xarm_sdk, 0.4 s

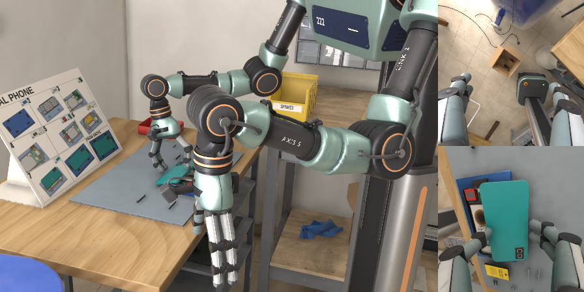R 428 -295 45, -21 17 -96, 74 -62 -27, 62, tips 0 -40 145, 12 39 147, -12 39 147. L 527 329 176, 0 0 -100, 0 -100 0, 126, tips 0 75 145, 12 -74 147, -12 -74 147. Base. Camera 748 968 629, -31 -87 -37, -94 33 3
right.set_servo_cartesian([428.2, -294.9, 45.4, -164.6, 0.2, 49.9])
right.set_gripper_position(420)
right.move_thumb(0.0, -40.4, 145.5)
right.move_index(11.5, 38.9, 146.8)
right.move_middle(-11.5, 39.0, 146.6)
left.set_servo_cartesian([526.6, 329.2, 176.4, 180.0, 0.1, 0.0])
left.set_gripper_position(850)
left.move_thumb(0.0, 75.2, 145.4)
left.move_index(11.5, -74.1, 146.5)
left.move_middle(-11.5, -74.1, 146.5)
base.move(0.0, 0.0, 0.0)

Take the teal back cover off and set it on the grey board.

right.set_servo_cartesian([427.2, -294.2, 40.4, -164.7, 0.2, 49.9])
right.set_gripper_position(418)
right.move_thumb(0.0, -40.0, 145.4)
right.move_index(11.5, 39.1, 146.8)
right.move_middle(-11.5, 39.2, 146.5)
left.set_servo_cartesian([526.6, 329.3, 176.3, 180.0, 0.1, 0.0])
base.move(-0.1, 0.1, 0.0)
